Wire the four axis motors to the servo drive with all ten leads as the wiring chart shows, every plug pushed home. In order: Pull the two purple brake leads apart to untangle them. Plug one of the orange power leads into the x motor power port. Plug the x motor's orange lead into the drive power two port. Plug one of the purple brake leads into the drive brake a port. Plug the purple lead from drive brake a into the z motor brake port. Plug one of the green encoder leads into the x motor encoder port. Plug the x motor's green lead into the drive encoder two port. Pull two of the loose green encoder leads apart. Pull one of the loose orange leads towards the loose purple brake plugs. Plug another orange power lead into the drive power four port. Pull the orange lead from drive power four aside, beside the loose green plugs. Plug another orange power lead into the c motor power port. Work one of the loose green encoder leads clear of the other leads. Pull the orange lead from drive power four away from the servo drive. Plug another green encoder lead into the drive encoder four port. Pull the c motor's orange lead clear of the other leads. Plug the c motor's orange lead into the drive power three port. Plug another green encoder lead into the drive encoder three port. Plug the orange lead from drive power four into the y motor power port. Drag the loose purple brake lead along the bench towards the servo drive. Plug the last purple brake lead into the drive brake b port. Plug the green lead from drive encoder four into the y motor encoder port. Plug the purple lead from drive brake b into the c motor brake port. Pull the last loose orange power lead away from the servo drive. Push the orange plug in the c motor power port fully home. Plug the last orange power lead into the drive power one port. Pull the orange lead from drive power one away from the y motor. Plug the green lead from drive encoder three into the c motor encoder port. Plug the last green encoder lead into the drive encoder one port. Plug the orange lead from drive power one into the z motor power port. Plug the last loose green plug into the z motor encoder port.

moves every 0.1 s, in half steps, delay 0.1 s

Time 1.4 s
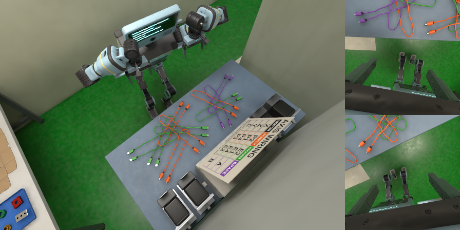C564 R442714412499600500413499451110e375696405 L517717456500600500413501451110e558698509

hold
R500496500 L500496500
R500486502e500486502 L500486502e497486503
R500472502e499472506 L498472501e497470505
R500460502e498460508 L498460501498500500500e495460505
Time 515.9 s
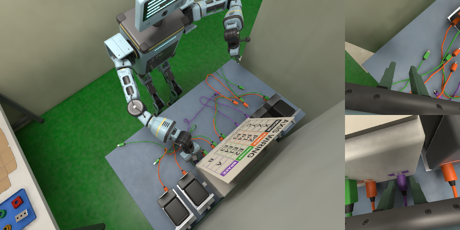C564 R517790310534585460424500435031e435732373 L596759476541591490474500403031e586705558

R472454520500508500500
R454444526500518500500e437472478
R434444527502534500500
R418450525502548500500
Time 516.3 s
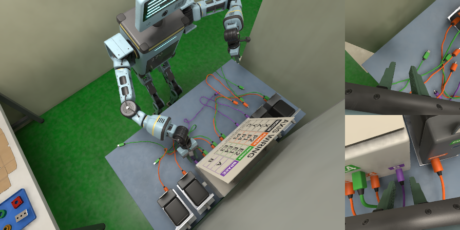C564 R510780315530585457418500443031e421727369 L596759476541591490474500403031e586705558

R415460518502558500500
R421472509501562502500
R434484502501564502500
R446494495502564500500
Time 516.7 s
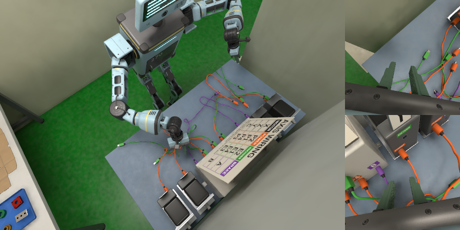C564 R492772318509586449401500483031e413725368 L595759476541591490474500403031e586705558

R452500494502564500500e518496500
R450502492502564500500e521494499
R450504494502562500500
R447510497502562500500
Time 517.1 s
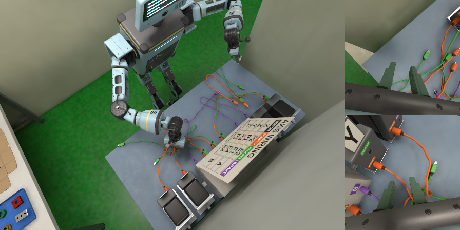C564 R483771317488586451403501525031e416724368 L596759476541591490474500403031e586705558

R440524500502558500500
R432546502502554500500
R431560504500544500500
R439562504500534500500
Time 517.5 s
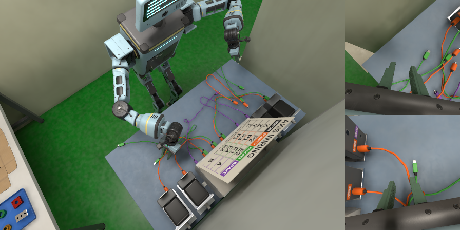C564 R468779316466587463426500568031e415729369 L596759476541591490474500403031e586705558

R460550503500520500500e487516503
R482532500500510500500
R494512499
R498506500
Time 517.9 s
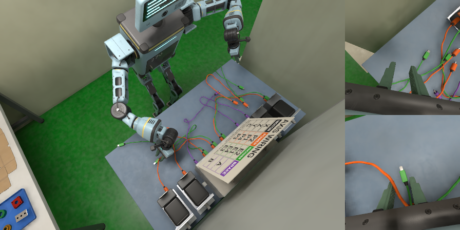C564 R460788317462587468436500577032e413732369 L596759476541591490474500403031e586705558

R500500500
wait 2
R500500500
R498504500499498504492
R496508499494494507500
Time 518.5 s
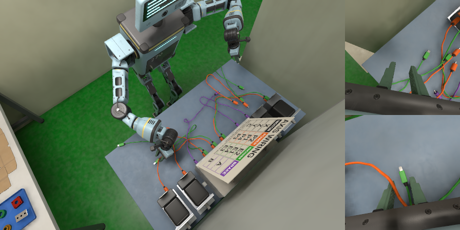C564 R460788317461587468436500577032e413732369 L596759476541591490474500403031e586705558

R495516497489490512500
R491524496486488517500
R491530496486488515500
R493530494491492510500
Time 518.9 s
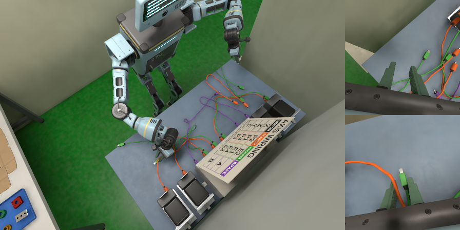C564 R458792316456579458430499572024e413735370 L596759476541591490474500403031e586705558

R493526494
R497520495
R497512497498500500500
hold
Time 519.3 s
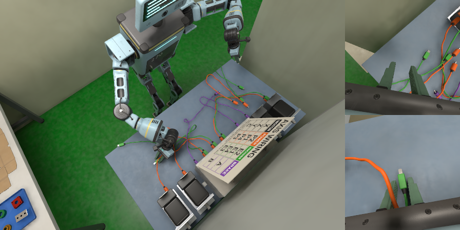C564 R457798315455577455429499570024e414737371 L596759476541591490474500403031e586705558

R500500502500500500477
R500500502
hold
hold
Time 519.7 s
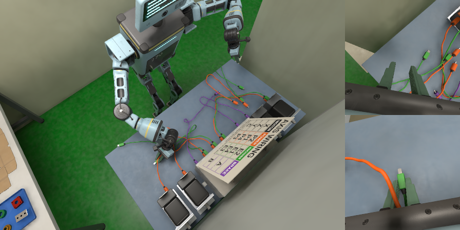C564 R457798315455577454429499570014e414737371 L596759476541591490474500403031e586705558

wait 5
R498500500
hold
hold
hold
R505500505
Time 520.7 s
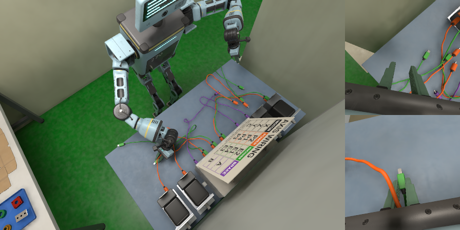C564 R457798315455577455429499570014e413737371 L596759476541591490474500403031e586705558

R512496511
R518488519
R520478519500498500500
R514468510502490499500e489480493
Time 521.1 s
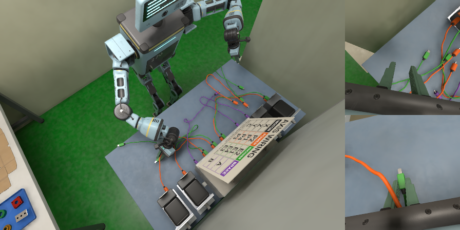C564 R460796318455577454428499570014e414737371 L596759476541591490474500403031e586705558

R499464494505480495500
R480472472508464492500
R464484454511452490500
R456492444515444491500
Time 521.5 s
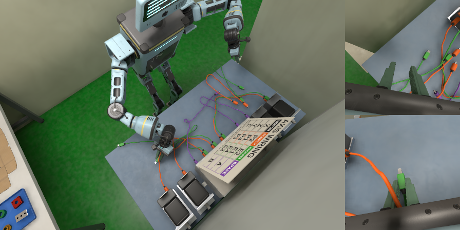C564 R458790314468581450416499554014e407732369 L596759476541591490474500403031e586705558

R455496440516440494500
R453498439516438494500
R454498443517440496500e449476508
R461490451516444502500
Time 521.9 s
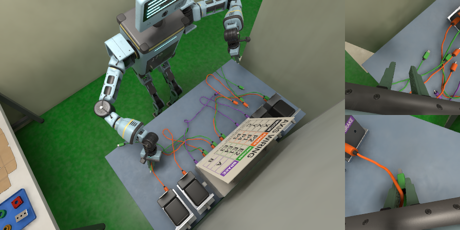C564 R447789300496589454400499506014e388726371 L596759476541591490474500403031e586705558

R475478461514452510500
R497464481509462521500
R519452497504472532500
R532444506499478537500
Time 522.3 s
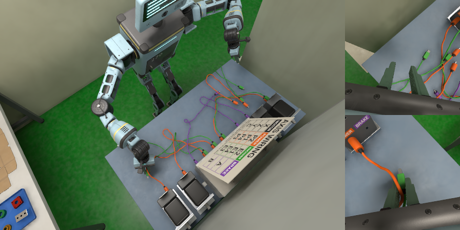C564 R445784295499592460403489478014e389724370 L595759476541591490474500403031e586705558

R536442511497480538500
R536452511492480539500
R533464508490480541500
R530478505486480540500e551486494
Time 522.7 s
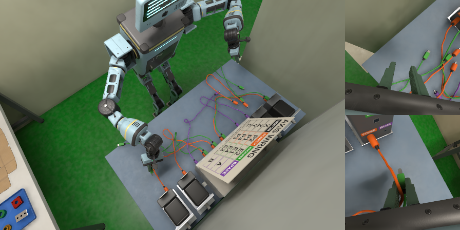C564 R454772297476585454417457463014e403719367 L596759476541591490474501403031e586705558

R530488505484478539500
R530490505481476536500
R530492505479476536500
R530490503477476535500
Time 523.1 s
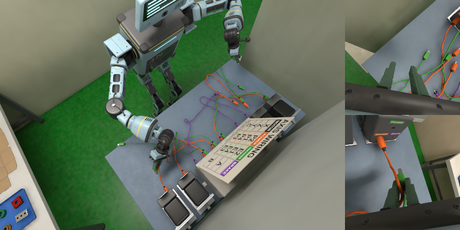C564 R459770298465571439437434459014e410718367 L596759476541591490474500403031e586705558

R534490504475474535500
R534490504472474530500
R536490505470472530500
R545494509466470529500e526506502
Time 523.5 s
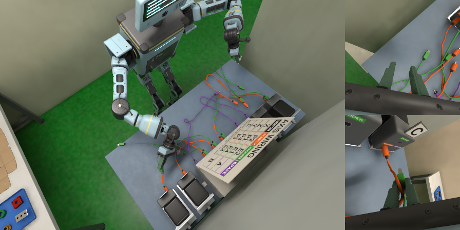C564 R466769298463548420464414465014e416720367 L596759476541591490474501403031e586705558

R555500511465470526500e534510504
R567510512464470522500e543522509
R575520512465470518500e552532515
R572526508472474514500
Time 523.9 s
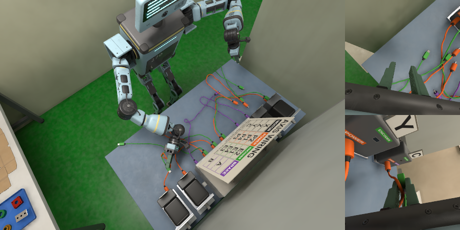C564 R479771299477515404490401487014e426725369 L595759475541591490474501403031e586705558

R564526499482482508500
R548522497491488502500
R532514497
R518506500
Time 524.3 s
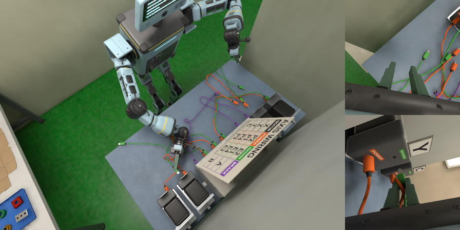C564 R487776297483506402495400495014e434730372 L595759476541591490474501403031e586705558

hold
hold
R516500510
R519498513
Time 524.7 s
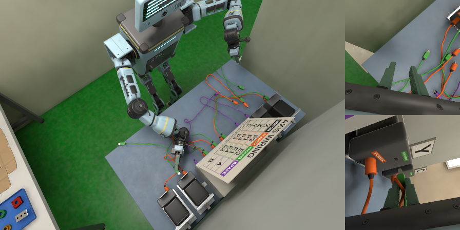C564 R487776297483506402495400495014e435731373 L595759476541591490474501403031e586705558

R524496520
R530494528
R536492531
R539492534
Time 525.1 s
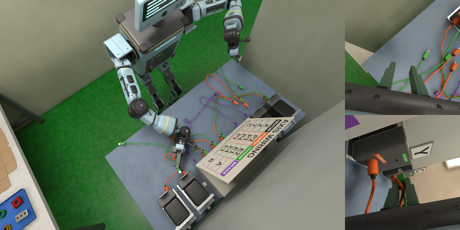C564 R489776299482506402495400495014e437731374 L595759475541591490474501403031e586705558

R540490537
R537492534
R529494524
R521498515
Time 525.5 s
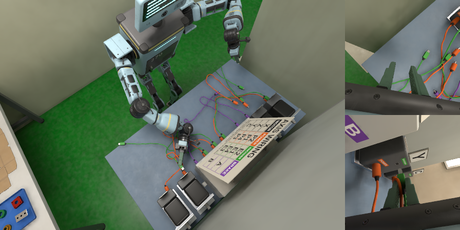C564 R493775303483506402495400495014e439731374 L595759475541591490474501403031e586705558

R507500504
R496506491e491494494
R486508480
R478510474
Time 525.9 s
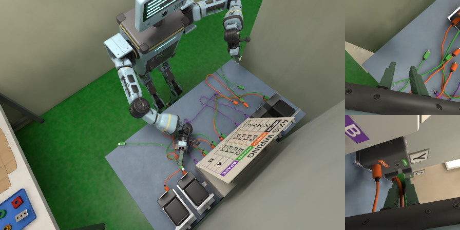C564 R492775301485506401495400495014e438731374 L596759476541591490474501403031e586705558

R479508478
R485508486
R492502492
hold
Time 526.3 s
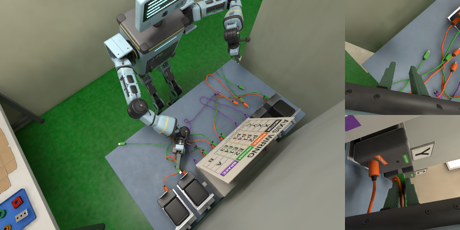C564 R489776298485506401494400495014e435731373 L596759476541591490474500403031e586705558

hold
R498502500
hold
R500500500
hold
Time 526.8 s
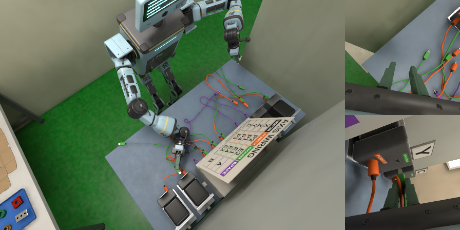C564 R489777297485506401494400495014e435731373 L596759476541591490474500403031e586705558

R502500499
R505500495
R506500493
R506500493
R506502493
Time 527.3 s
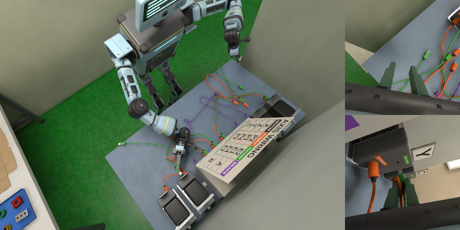C564 R489777296485506401494400495014e437732374 L596759476541591490474500403031e586705558

R506502491
R508502492
R508500492
R506500491
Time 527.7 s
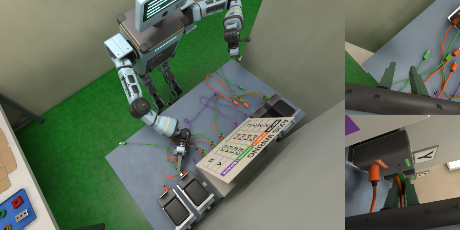C564 R491777295485506401494400495014e439733375 L596759476541591490474500403031e586705558

R506500491
R508500494
R508500494
R506500491
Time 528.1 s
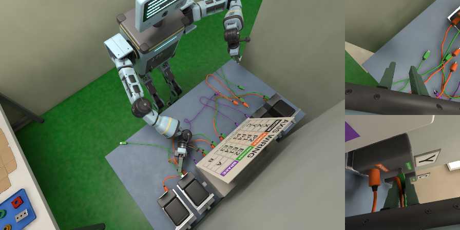C564 R493777293485506401494400495014e441734376 L595759476541591490474500403031e586705558

R506500491
R509500490
R510500486500496500500
R513500482
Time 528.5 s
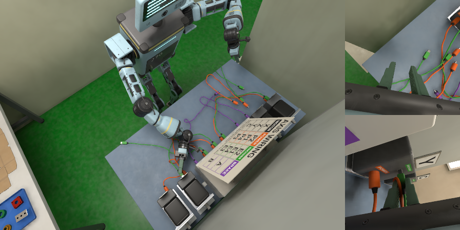C564 R493777293484506401494400495014e443735377 L595759476541591489474500403031e586705558

R516500477
R518500476
R503504495502496500500
R503502495
